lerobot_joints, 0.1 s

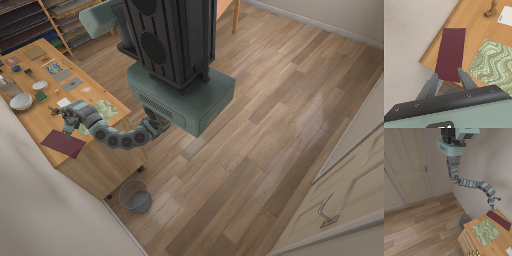R joints 3 11 -32 23 135 33 148, 705 290 1052, 41 30 -86, 59 -81 -1, 55. Torso joints 555. Base. Camera -357 354 2069, 39 -43 -81, -78 -62 -5
{"j1.pos": 2.6, "j2.pos": 11.1, "j3.pos": -31.8, "j4.pos": 22.8, "j5.pos": 135.2, "j6.pos": 33.1, "j7.pos": 147.6, "grip.pos": 50, "t1.pos": 554.8, "forward.pos": 0.0, "left.pos": 0.0, "turn_left.pos": 0.0}

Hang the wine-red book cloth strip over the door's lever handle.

{"j1.pos": 4.2, "j2.pos": 10.4, "j3.pos": -30.1, "j4.pos": 21.1, "j5.pos": 139.5, "j6.pos": 30.9, "j7.pos": 149.2, "grip.pos": 50, "t1.pos": 554.9, "forward.pos": 0.0, "left.pos": -0.1, "turn_left.pos": 0.0}
